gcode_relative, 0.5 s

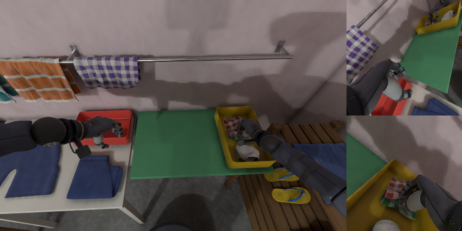R 580 -341 859, 32 1 -95, 95 5 32, 7, tips 15 37 123, 21 59 125, 4 59 125, -12 59 122, -28 60 110. L 438 228 1013, 7 -5 -100, -80 60 -9, 44, tips 15 -17 124, 21 -76 125, 4 -76 125, -13 -76 121, -28 -78 109. Base. Head 0 50. Camera 127 0 1527, 64 0 -77, 0 -100 0

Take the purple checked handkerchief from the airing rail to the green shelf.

T1 G91 G1 X-5.8 Y-0.6 Z-0.5 A0.0 B7.0 C-0.1 S24.8
T1 M100 (thumb) -0.1 -6.6 -0.2
T1 M100 (index) -0.3 6.5 0.0
T1 M100 (middle) 0.0 6.6 0.0
T1 M100 (ring) 0.0 6.5 -0.1
T1 M100 (little) 0.7 6.4 0.0
T2 G91 G1 X0.0 Y0.0 Z0.0 A0.0 B0.0 C0.0 S43.8
